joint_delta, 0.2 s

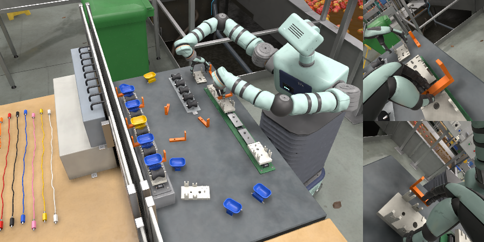R joints 95 111 -85 101 -112 146 -24, 352 -477 898, 0 0 -100, -93 37 0, 69, tips 13 -2 104, 17 80 105, 3 80 105. L joints 115 6 -68 61 142 -88 0, 411 -221 910, -19 18 -97, 31 94 11, 9, tips 13 -30 104, 18 -51 105, 3 -52 106. Torso joints 122. Base. Camera 1312 670 1904, -43 -59 -68, -80 60 -2

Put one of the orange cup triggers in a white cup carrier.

R470490483507557405559501t500500500i500500500m500500500 L498499497502494502500491t502482493i499513495m500505498 B500500500
